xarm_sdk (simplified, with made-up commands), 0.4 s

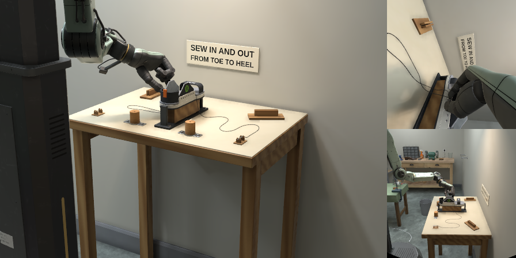R 573 92 899, 8 -66 -74, 99 -4 14, 3, tips 20 40 149, 21 72 150, 8 53 89, -14 48 80. Base. Camera -889 -977 1380, 79 52 -33, 55 -83 1
arm.set_servo_cartesian([572.5, 91.6, 899.2, 169.1, 40.8, 80.5])
arm.set_gripper_position(20)
arm.move_thumb(19.6, 40.2, 148.5)
arm.move_index(21.3, 71.5, 149.7)
arm.move_middle(8.2, 52.6, 89.3)
arm.move_ring(-13.6, 48.3, 79.6)
base.move(0.0, 0.0, 0.0)

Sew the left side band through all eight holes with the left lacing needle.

arm.set_servo_cartesian([572.6, 91.3, 894.3, 168.8, 42.3, 80.2])
arm.set_gripper_position(22)
arm.move_thumb(19.7, 40.2, 148.5)
arm.move_index(20.8, 72.8, 150.7)
arm.move_ring(-13.7, 48.9, 79.2)
